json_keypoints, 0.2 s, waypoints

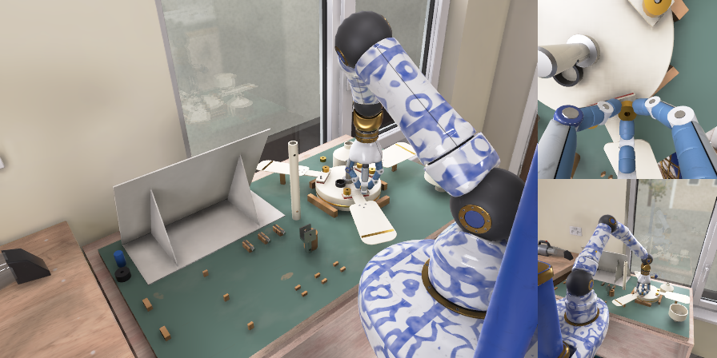R 479 -189 102, 0 0 -100, -98 -22 0, 15, tips 0 -16 146, 13 7 146, -14 7 146. Base. Camera -174 554 733, 72 -47 -52, -58 -81 -8
{"arm": {"points": [479.1, -188.9, 222.3, 495.8, -185.0, 102.2, 461.5, -192.7, 102.3], "thumb": [0.0, -16.1, 145.6], "index": [13.4, 7.5, 145.9], "middle": [-13.6, 7.2, 145.9]}, "base": [0.0, 0.0, 0.000]}

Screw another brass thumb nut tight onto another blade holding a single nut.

{"arm": {"points": [479.0, -189.2, 223.1, 489.2, -191.6, 103.1, 468.2, -186.1, 103.1], "thumb": [0.0, -14.6, 145.1], "index": [11.4, 6.0, 145.0], "middle": [-11.6, 5.8, 144.9]}, "base": [-0.1, -0.1, 0.000]}
